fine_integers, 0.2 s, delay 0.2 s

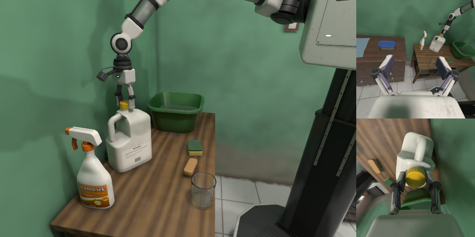R 599 -512 264, 1 -1 -100, 42 -91 1, 46. L 543 281 524, 51 -81 -27, -82 -56 14, 96. Camera 849 184 517, -54 -74 -40, -82 58 2
59874,-51229,26443,30571,6815,67,4645,54332,28100,52443,18958,-8722,13221,9600

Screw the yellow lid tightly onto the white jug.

59717,-51217,25342,31027,5006,-32,3687,54514,27947,52410,18978,-8739,13210,9600
